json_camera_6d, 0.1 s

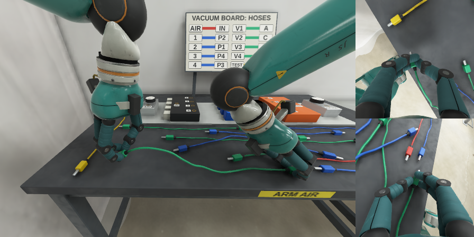R 255 105 284, 70 65 29, 28 12 -95, 5, tips 0 -12 144, 12 7 147, -12 14 147. L -120 64 271, -19 86 47, 53 -32 79, 0, tips 0 8 143, 12 1 143, -12 -14 146. Base. Head 0 29. Camera 247, 0 -88 -48
{"right": {"position": [0.255, 0.105, 0.284], "rotation": [0.658, -0.746, 0.102, 0.285, 0.121, -0.951], "gripper": 0.005, "thumb": [0.000, -0.012, 0.144], "index": [0.012, 0.007, 0.147], "middle": [-0.012, 0.014, 0.147]}, "left": {"position": [-0.120, 0.064, 0.271], "rotation": [-0.829, -0.397, 0.394, 0.526, -0.316, 0.789], "gripper": 0.000, "thumb": [0.000, 0.008, 0.143], "index": [0.012, 0.001, 0.143], "middle": [-0.012, -0.014, 0.146]}, "base": [0.000, 0.000, 0.000], "head": [0.001, 0.500]}

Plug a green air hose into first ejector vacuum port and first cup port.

{"right": {"position": [0.256, 0.109, 0.284], "rotation": [0.660, -0.743, 0.109, 0.286, 0.115, -0.951], "gripper": 0.000, "thumb": [0.000, 0.004, 0.136], "index": [0.012, -0.006, 0.140], "middle": [-0.012, -0.003, 0.140]}, "left": {"position": [-0.120, 0.064, 0.271], "rotation": [-0.829, -0.398, 0.393, 0.526, -0.317, 0.789], "gripper": 0.000, "thumb": [0.000, -0.001, 0.139], "index": [0.012, 0.005, 0.142], "middle": [-0.012, 0.002, 0.139]}, "base": [0.000, 0.000, 0.000], "head": [0.001, 0.500]}
